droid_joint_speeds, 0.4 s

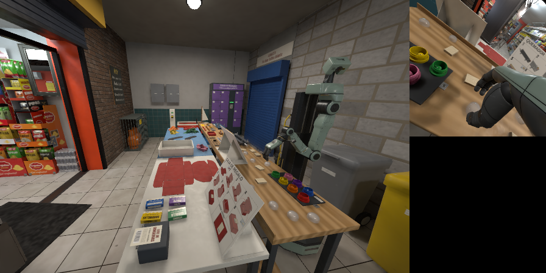R joints 93 -2 136 3 -98 -2, 86 -418 75, 1 0 -100, 1 -100 0, 58, tips 20 17 149, 31 94 150, 8 94 150, -13 48 80. Torso joints 664. Base. Camera 1046 -1124 565, -95 14 -28, 14 99 2

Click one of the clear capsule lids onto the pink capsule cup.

[0.18, -0.02, 0.01, 0.03, 0.02, -0.03, 0.49, 0.000, 0.000, 0.000, 0.000, 0.000, 0.000, 0.000, 0.000, 0.000, 0.000, 0.000, 0.000, 0.000, 0.000, 0.000, 0.000]
